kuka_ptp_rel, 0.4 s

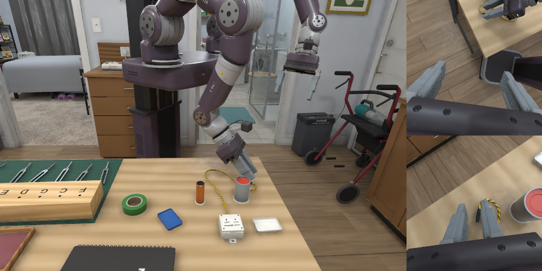R joints 7 48 57 101 -12 -67 172, 381 -186 33, 65 11 -75, 17 -98 0, 25. L joints -10 25 21 104 43 37 64, 419 34 238, -4 -40 -91, -100 0 4, 94. Torso joints 805. Camera 578 -792 438, -47 78 -42, 85 53 3

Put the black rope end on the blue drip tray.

R: PTP_REL {A1 0.03, A2 2.76, A3 0.29, A4 -2.83, A5 0.03, A6 -0.95, A7 -0.27}
